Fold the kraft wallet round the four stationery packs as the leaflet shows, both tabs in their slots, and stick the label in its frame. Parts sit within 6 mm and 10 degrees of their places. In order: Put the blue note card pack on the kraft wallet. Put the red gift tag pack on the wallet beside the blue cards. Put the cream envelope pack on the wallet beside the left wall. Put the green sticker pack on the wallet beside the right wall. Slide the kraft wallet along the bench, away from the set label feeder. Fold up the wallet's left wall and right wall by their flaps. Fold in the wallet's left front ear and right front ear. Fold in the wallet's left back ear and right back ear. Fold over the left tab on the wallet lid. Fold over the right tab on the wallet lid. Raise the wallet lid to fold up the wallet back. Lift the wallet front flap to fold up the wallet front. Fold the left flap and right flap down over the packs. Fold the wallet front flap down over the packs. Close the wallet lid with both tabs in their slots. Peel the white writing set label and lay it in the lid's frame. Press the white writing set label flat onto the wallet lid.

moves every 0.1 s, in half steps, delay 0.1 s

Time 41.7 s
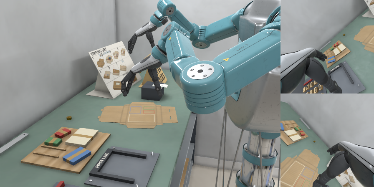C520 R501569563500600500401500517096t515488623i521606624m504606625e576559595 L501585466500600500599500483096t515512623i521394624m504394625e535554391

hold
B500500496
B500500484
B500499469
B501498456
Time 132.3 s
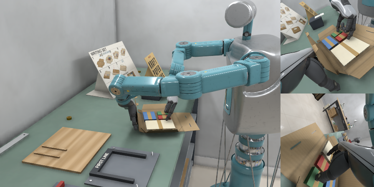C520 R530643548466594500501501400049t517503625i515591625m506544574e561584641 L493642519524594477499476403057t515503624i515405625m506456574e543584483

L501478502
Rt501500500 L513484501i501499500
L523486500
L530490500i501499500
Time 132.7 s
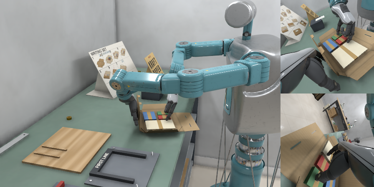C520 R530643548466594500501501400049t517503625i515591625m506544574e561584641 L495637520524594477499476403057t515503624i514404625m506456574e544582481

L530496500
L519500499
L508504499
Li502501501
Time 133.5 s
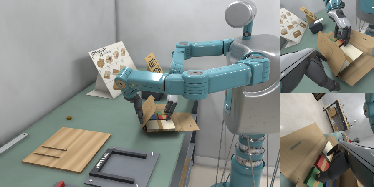C520 R530643548466594500501501400049t517503625i515590625m506544574e561584641 L499635520524594478500477403057t515503624i515404626m506456574e547581475

R497510503i500501500 L491512516i502501500e489496521
R497512503 L481516530
R497514503t502500499 L481516535
L488514530i501497500
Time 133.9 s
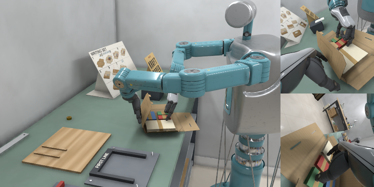C520 R530643548465594500501500400050t516503625i515591625m506544574e561584641 L497637524525594478499477403056t515503624i516406626m506456574e545581479

L493510528
L498508529i500497500
L506504521i500497499
L516502513
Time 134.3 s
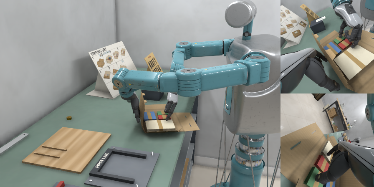C520 R530643548465594500501500400050t516502624i515591625m506544574e561585641 L496638530524594477499477403056t515503624i515407626m506456574e543582484

R497514503 L518504508
Rt501501501 L517506505i502493499
Rt502501501 L511508502i502491499
Rt502502501 Li502490499
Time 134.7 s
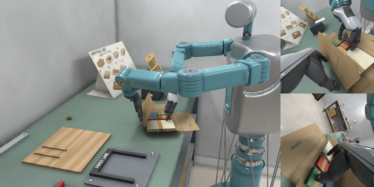C520 R530643548465594500501500400050t516502624i515591625m506544574e561585641 L499638530524594478500477403055t515503624i515408626m506456574e544582481

hold
Li501490498
Li501490498
Li500490497
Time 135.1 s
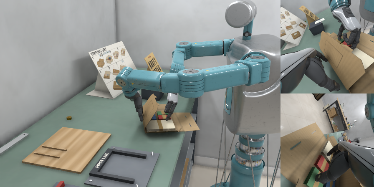C520 R530643548465594500501500400050t516502624i515591625m506544574e561585641 L499638530524595478499477403056t515503624i516406626m506456574e544582481

Rt503503500 Li500490497
hold
Ri501500499 L497506499
L484502480497496499500i500494499
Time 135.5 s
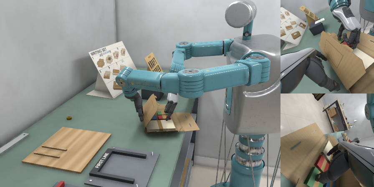C520 R530643548465594500501500400050t516503624i515591625m506544574e561585641 L499638530524594478499477403058t515503624i516402624m506456574e544582481

Rt502503501 L471496462497492499500
Ri501500500 L468488459498492501500i499500500
Ri501500501 L471480468499494503500i500503501
L473450480498496505500i500506502
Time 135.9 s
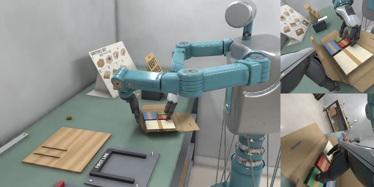C520 R530644548465594501500501400050t516503624i515591624m506544574e561584641 L494636523525594478504477403061t515503624i515397623m506456574e544581481

Ri501499501 L473418491499498509500i500506502e500454504
L475402496498500511500i500505501e499444509
L478404498498500511500
R500512504500498500500 L492432503500500511500
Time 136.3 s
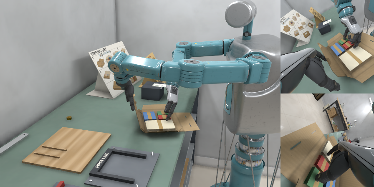C520 R530643548465594500501500400050t516503625i515591625m506544574e561584641 L489618521519596478507476403057t515503624i515404625m506456574e543573483

R500510504500496500500 L509466507503498508500
R503504503497490499500 L537488514506498511500
R507496502497488499500t502502500 L565498525511500513500
R507482502499490498500i500499500e500482504 L577512536514500516500
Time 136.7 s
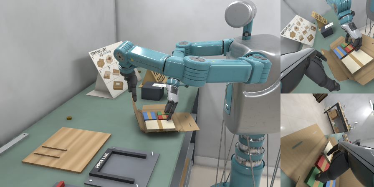C520 R530643549465594498505500400048t517504625i516591625m506544574e561584642 L493611524511597481510479403057t515503624i515404625m506456574e546569477

R506468500t501500500i499500500 L576528544514498516500
R516472498495496498500t498498500 L557532539512500510500e528512460
R531484497489494493500t497498500 L531528527510502505500
R554492497483488489500 L514528520509502501500
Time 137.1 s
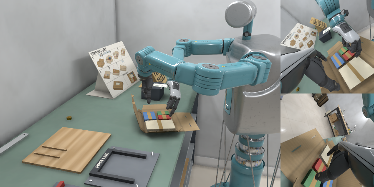C520 R535638548468595493511496401048t517504625i515591626m506544574e561581644 L507617533501599490511490401057t515503624i515404625m506456574e555573462

R579494494479484484500 L509534518509502501500
R592494494476482481500 L507538519509502501500
R593496491473480480500e515536535 L505538519509502501500
R585500492477482483500 L504542518508504499500
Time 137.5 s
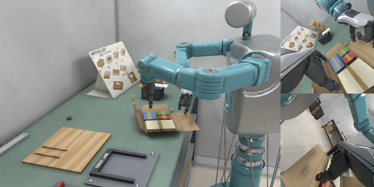C520 R551636546480595476520480404049t515504625i515591626m506544574e563587650 L508623537500600496510496401057t515503624i515404625m506456574e555576462

R573508495482486485500 L504546516506504500500
R556520496488490490500 L503556509504502500500
R539534501 L501568504
R524536502 L500562500
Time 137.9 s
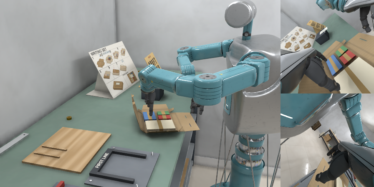C520 R566639545491593463527467410049t515504625i515591626m506544574e566594655 L509634539500600500508499400057t515503624i515404625m506456574e555581462

R515530501499500498500 L500546500e501512502
R506528500 L500530500
R502530499 L500522500
R500524500 L500514500
